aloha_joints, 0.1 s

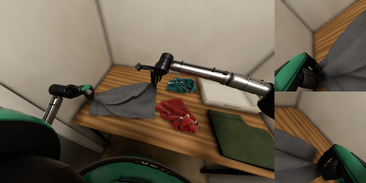R joints 85 22 -91 94 49 -69 66, 549 36 189, -2 -1 -100, 97 23 -2, 0, tips 14 47 121, 17 59 125, 4 57 124, -12 53 122, -28 55 109. L joints -19 26 25 126 28 -72 8, 401 407 111, 3 2 -100, -98 -21 -4, 0, tips 18 -47 121, 16 -62 125, 4 -59 124, -12 -55 122, -28 -57 109. Torso joints 334. Base. Head 14 46. Camera 124 20 588, 63 17 -76, 25 -97 -2
[-0.324, 0.457, 0.443, 2.197, 0.494, -1.258, 0.147, 0.00, 0.018, -0.047, 0.121, 0.016, -0.062, 0.125, 0.004, -0.059, 0.124, -0.012, -0.055, 0.122, -0.028, -0.057, 0.109, 1.479, 0.384, -1.591, 1.633, 0.855, -1.207, 1.152, 0.00, 0.014, 0.047, 0.121, 0.017, 0.059, 0.125, 0.004, 0.057, 0.124, -0.012, 0.053, 0.122, -0.028, 0.055, 0.109, 0.334, 0.000, 0.000, 0.000, 0.251, 0.799]

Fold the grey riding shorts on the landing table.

[-0.296, 0.465, 0.426, 2.173, 0.480, -1.257, 0.157, 0.00, 0.020, -0.074, 0.104, 0.020, -0.038, 0.115, 0.005, -0.049, 0.120, -0.012, -0.055, 0.122, -0.027, -0.057, 0.109, 1.486, 0.361, -1.613, 1.582, 0.849, -1.168, 1.150, 0.00, 0.020, 0.077, 0.103, 0.020, 0.036, 0.116, 0.005, 0.048, 0.120, -0.012, 0.053, 0.122, -0.028, 0.055, 0.109, 0.331, 0.000, 0.000, 0.000, 0.251, 0.799]
